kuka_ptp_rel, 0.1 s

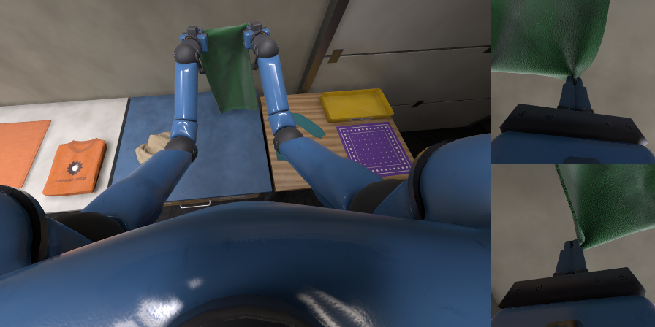R joints -8 43 74 0 -40 0, 864 -107 1322, 96 14 -23, -14 99 0, 3. L joints -8 43 74 0 -40 0, 863 100 1320, 96 -14 -23, 15 99 -1, 5. Torso joints 838. Base. Head -6 67. Camera 89 -6 1739, 38 -4 -92, -11 -99 0

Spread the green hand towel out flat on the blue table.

R: PTP_REL {A1 0.01, A2 0.06, A3 -0.16, A4 0.02, A5 0.08, A6 -0.01}
R: GRIP(0.0)
L: PTP_REL {A1 0.01, A2 0.08, A3 -0.30, A4 0.02, A5 0.20, A6 -0.02}
L: GRIP(2.9)
